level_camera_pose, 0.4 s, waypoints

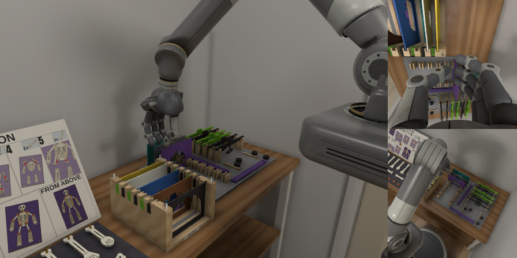R -89 384 934, -11 99 9, -75 -14 65, 9, tips 0 -18 176, 30 15 178, 0 14 178, -30 15 178. Base. Camera 559, 1 35 94, 100 -4 0
R478596483489599509425486565009t500500500i500500500m500500500r500500500 B500500500

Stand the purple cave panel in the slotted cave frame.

R489599508490599508425487565009t500501500m500499500r500499500
